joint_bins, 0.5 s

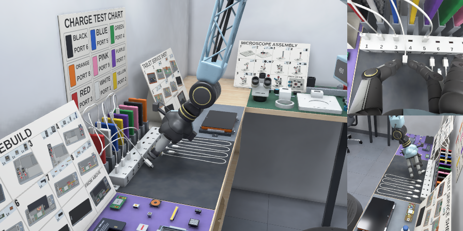R joints -16 54 -6 114 28 -23 87, 775 67 60, 57 -14 -81, -22 -97 1, 16, tips 0 -21 175, 30 121 160, 0 18 177, -30 122 160. Torso joints 592. Base. Camera 640 1053 574, 7 -93 -36, -100 -8 1

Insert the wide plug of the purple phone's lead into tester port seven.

119 138 99 84 142 231 119 36 128 128 128 128 128 128 128 128 128 128 129 127 128 128 128 128
